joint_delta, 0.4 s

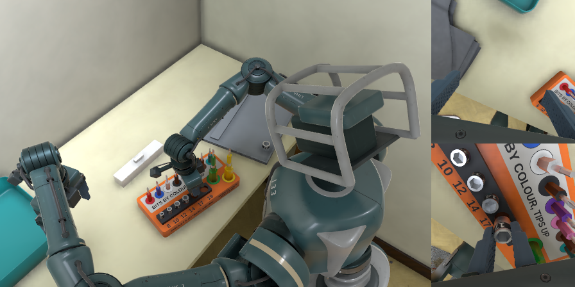R joints 101 3 -104 92 -76 86 22, 382 31 84, -7 -15 -99, 89 -46 0, 21. L joints 121 54 -108 83 107 -100 42, 490 352 251, 0 0 -100, 26 -97 0, 110. Torso joints 266. Base. Camera -66 532 1060, 39 -53 -76, -80 -60 1

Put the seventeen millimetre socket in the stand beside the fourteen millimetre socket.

R490496493494495496498479 B500500500
